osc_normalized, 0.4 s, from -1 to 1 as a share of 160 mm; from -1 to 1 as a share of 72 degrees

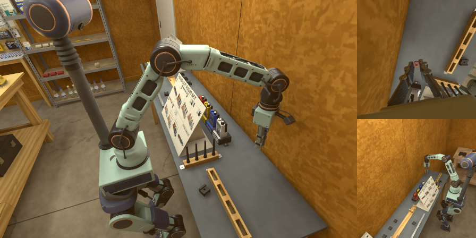R 550 -184 1016, 1 -1 -100, -86 -51 0, 18. Base. Camera 113 -617 1590, 19 77 -61, 95 -30 -9

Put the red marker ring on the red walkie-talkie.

[-0.060, 0.677, 0.132, 0.000, 0.000, 0.000, 1.00, 0.000, 0.000, 0.000]
